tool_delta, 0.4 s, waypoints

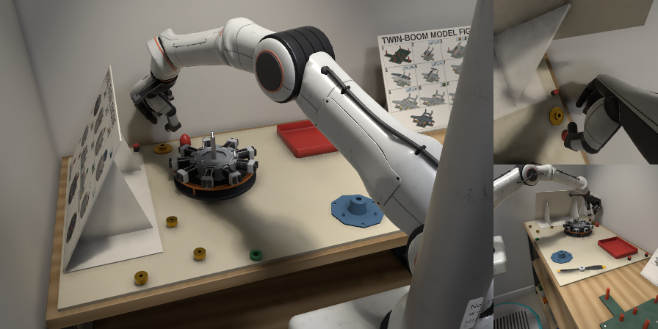R -245 546 1116, 18 95 24, -74 -2 67, 25, tips 23 32 157, 24 96 157, 9 62 105, -14 57 93, -30 55 84. Base. Camera 628, -1 52 86, 100 2 0

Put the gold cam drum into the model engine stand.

R507505520500498503497t500503497i500498500m500500500r500500501l500501500 B500500500
